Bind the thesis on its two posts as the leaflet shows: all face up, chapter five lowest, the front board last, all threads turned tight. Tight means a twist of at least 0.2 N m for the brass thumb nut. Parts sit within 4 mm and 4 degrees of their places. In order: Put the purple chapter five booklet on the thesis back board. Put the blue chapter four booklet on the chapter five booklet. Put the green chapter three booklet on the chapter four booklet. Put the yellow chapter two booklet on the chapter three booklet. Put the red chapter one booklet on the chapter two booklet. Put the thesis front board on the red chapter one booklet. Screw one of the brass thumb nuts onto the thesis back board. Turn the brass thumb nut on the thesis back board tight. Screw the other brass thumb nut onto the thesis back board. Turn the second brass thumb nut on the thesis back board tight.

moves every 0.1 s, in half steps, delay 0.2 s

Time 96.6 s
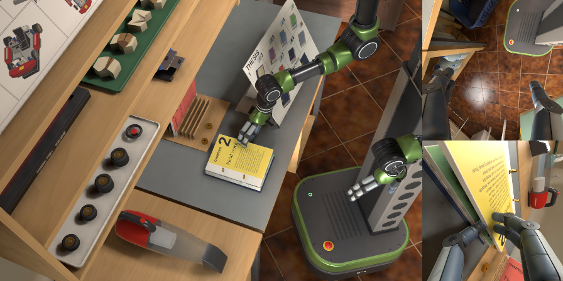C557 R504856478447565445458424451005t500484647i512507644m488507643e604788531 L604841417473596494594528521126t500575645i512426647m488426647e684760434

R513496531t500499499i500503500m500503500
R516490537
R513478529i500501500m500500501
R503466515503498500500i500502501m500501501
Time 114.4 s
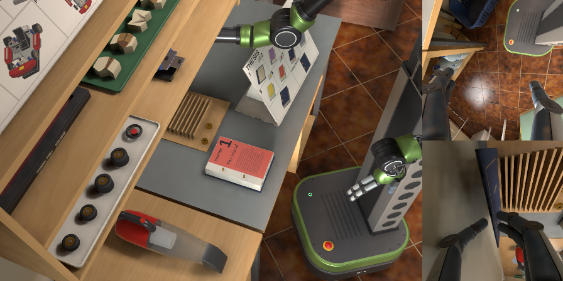C557 R424828532473593475589515458015t500483646i512515647m488515646e541769532 L604841417473596494594528521126t500575645i512426647m488426647e683760434

hold
hold
hold
Rt500504500i500496500m500496500
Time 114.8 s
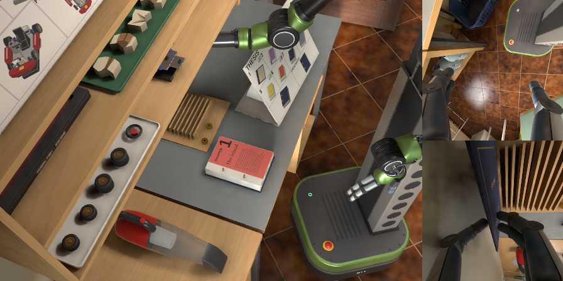C557 R424831530473593475589515458015t500483646i512515647m488515646e540769532 L604841417473596494594528521126t500575645i512426647m488426647e684759434

Rt500505500i500495500m500495500
Rt500505500i500495500
Rt500505500i500494500m500495500
Rt500505500i500495500m500495500
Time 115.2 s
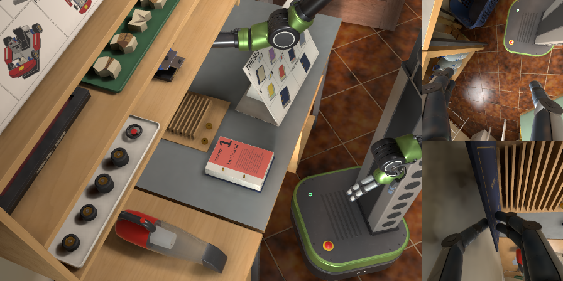C557 R424831530473593475589515458006t500488646i512511647m488511647e540769532 L604841417473596494594528521126t500575645i512426647m488426647e684760434

R503500500t500505500i500494500m500495500
Rt500502499i500498499m500499500
Rt500513494i500490495m500491496
Rt500524486i500481490m500483491
Rt500530479i500475485m500476486
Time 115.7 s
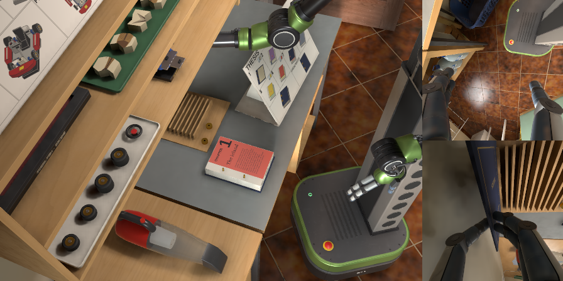C557 R424831530473593475589515458001t500490646i512508647m488508647e540769532 L604841417473596494594528521126t500575645i512426647m488426647e684759434

Rt500529480i500475486m500477487
Rt500529481
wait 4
R499496502
hold
hold
